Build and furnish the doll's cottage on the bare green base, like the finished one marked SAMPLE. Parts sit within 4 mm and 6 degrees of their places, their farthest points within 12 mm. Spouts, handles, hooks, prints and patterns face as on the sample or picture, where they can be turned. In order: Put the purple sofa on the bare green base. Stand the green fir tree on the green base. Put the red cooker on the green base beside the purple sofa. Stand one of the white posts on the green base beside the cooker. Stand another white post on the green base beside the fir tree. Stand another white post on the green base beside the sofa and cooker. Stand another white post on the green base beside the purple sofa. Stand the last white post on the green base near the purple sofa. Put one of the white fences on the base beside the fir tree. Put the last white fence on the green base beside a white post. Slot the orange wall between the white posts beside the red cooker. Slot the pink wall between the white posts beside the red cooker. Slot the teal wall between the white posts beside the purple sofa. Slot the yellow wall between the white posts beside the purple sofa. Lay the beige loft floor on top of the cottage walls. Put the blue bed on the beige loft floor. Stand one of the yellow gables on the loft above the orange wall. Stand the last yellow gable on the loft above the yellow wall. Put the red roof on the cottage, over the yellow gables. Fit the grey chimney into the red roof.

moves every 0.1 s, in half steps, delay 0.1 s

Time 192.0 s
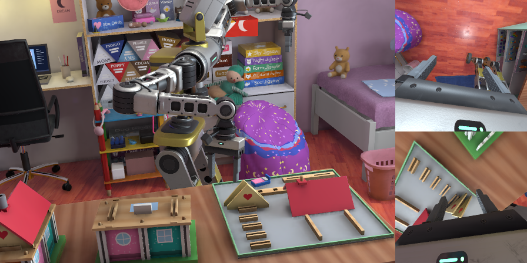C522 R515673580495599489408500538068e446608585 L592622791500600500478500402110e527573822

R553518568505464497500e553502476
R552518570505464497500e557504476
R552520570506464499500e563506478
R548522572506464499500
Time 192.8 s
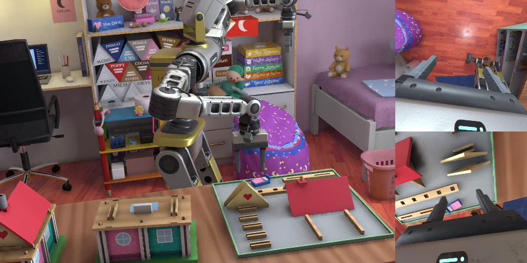C522 R537683612501600496401500483068e476611577 L592622791500600500478500402110e527573822

R538526573505466502500e585512501
R532532565505470502500e579512506
R525536552503476501500e563514507
R516536532502486499500e542516509
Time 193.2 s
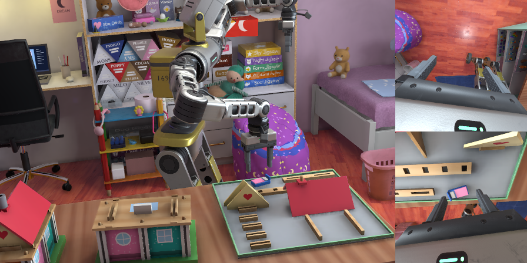C522 R543689624500600500407500463068e490613578 L592622791500600500478500402110e527573822

R507530514502494499500e521512506
R502520504
R500510500
R500504500
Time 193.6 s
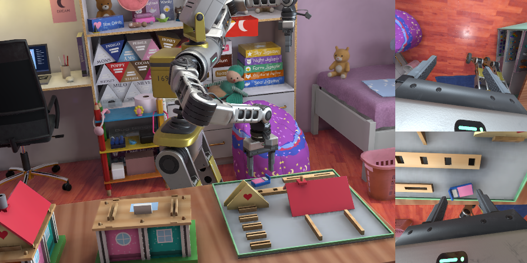C522 R545694628500600500409500459068e496616579 L592622791500600500478500402110e527573822

hold
hold
hold
R499508503
R497518504498498501500
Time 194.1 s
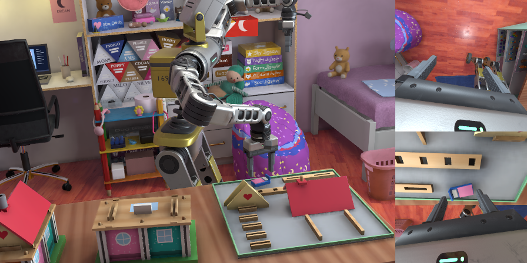C522 R544695628500600500409500459068e497616579 L592622791500600500478500402110e527573822

R499530503
R500538500
R500532500
R500522500
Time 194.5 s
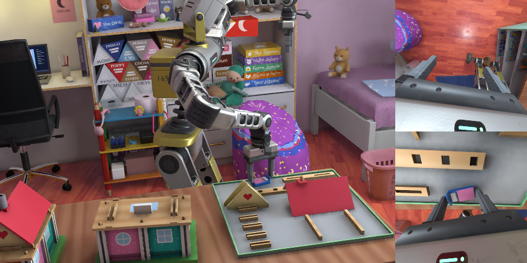C522 R544702628500600500409499458068e499619580 L592622791500600500478500402110e527573822

R500512500
hold
hold
R500498500500500500460
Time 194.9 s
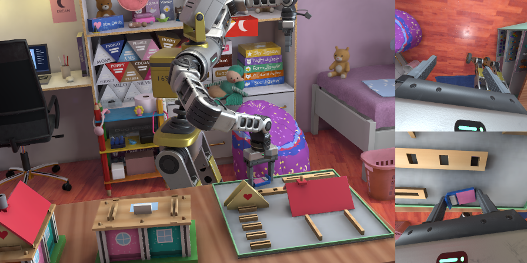C522 R544704628500600500409500458068e499620580 L592622791500600500478500402110e527573822

R500498500500500500460
R500500500500500500490
R500500500500500500490
R500500500500500500490
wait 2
R500484500
R499466498
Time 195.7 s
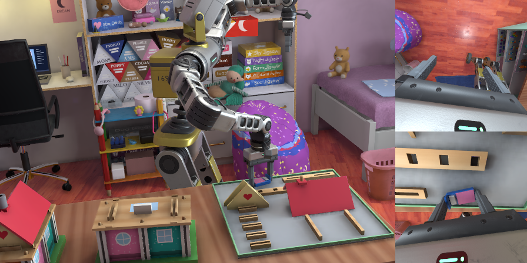C522 R544704628500600500409500458062e499620580 L592622791500600500478500402110e527573822

R495450489
R486440476500502500500
R475442454500504500500
R464448435500506500500
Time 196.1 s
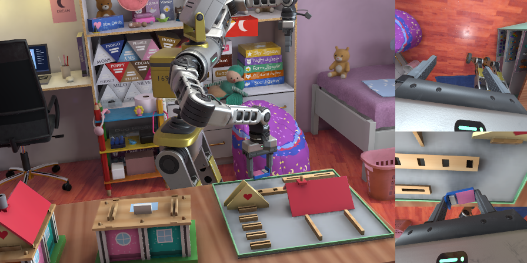C522 R542692624500600500409500459062e489614578 L592622791500600500478500402110e527573822

R454450424500508500500
R451452422501508502500
R448454421501508502500
R445460420500508500500
